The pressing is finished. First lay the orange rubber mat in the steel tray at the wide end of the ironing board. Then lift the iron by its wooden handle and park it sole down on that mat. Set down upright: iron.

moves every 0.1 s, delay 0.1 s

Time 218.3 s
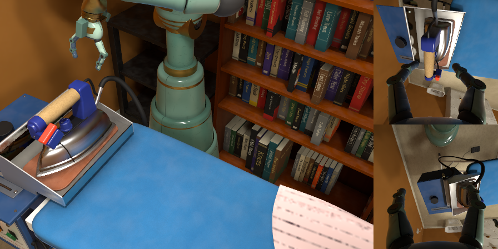C543 R424599479500600500581500442083t500450596i500549597e389568530 L445610419476597495588520456048t500529596i500471597e517579434

hold
hold
hold
hold
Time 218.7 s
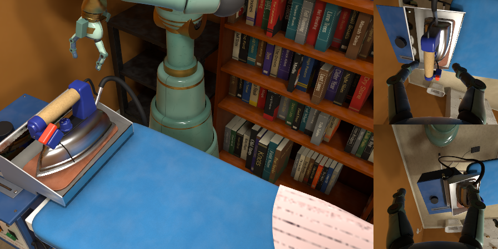C543 R424599479500600500581500442083t500450596i500549597e389568530 L445610419476597495588520456048t500529596i500471597e517579434

hold
hold
hold
hold
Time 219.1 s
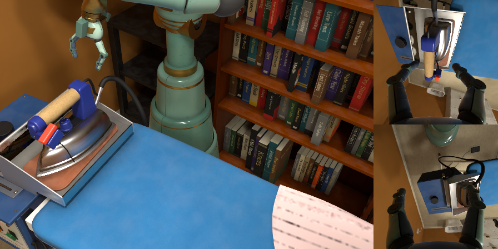C543 R424599479500600500581500442083t500450596i500549597e389568530 L445610419476597495588520456048t500529596i500471597e517579434

done
